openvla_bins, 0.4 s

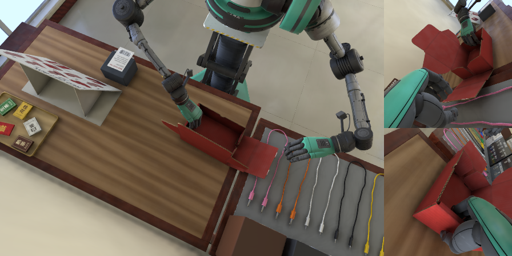R -5 -34 1012, -15 45 88, 84 52 -12, 3, tips 16 39 122, 22 57 124, 4 58 124, -12 59 121, -28 58 109. L 377 91 872, -41 45 79, 91 18 37, 27, tips 15 -28 124, 21 -72 126, 4 -67 125, -13 -69 122, -28 -74 109. Base. Camera 975, 3 -33 -94

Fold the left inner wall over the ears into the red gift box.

128 128 128 128 128 128 0 128 128 128 128 128 128 128 128 128 128 128 128 128 128 128 131 130 129 128 128 126 77 128 131 128 128 132 128 128 127 128 128 128 128 128 132 128 128 128 128
